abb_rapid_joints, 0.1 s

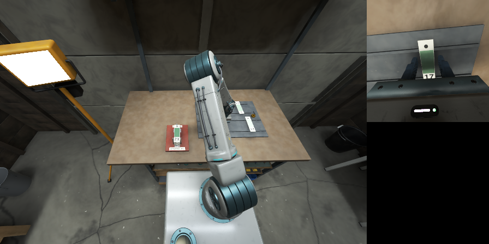R joints -18 52 -39 116 61 35 116, 492 -99 52, 0 1 -100, 1 100 1, 45. Torso joints 553. Base. Camera -3 148 795, 59 -2 -81, -3 -100 0
MoveAbsJ [-18.5,52.2,-39.2,116.5,61.3,35.2,116.0], vmax, fine, tool0;
g_MoveTo 45.1;
Set_torso [552.7];
Set_base [0.0,0.0,0.0];

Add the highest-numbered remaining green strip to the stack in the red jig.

MoveAbsJ [-16.5,52.1,-36.6,119.3,64.5,31.9,111.5], vmax, fine, tool0;
